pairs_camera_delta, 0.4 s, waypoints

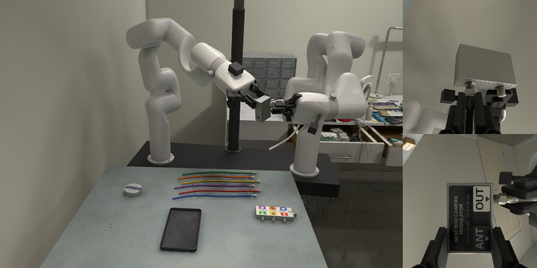R 167 -111 1034, 65 63 -44, 75 -44 49, 44. L 246 -82 1067, -99 2 -12, 7 -69 -72, 8. Camera 665, 0 -92 -38

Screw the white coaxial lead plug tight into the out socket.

R: position x=+0 y=+1 z=+1 rotation rx=+0.1 ry=-0.3 rz=+0.2 grip=-10 | L: position x=-4 y=-11 z=-3 rotation rx=-39.6 ry=+22.7 rz=-25.4 grip=-8
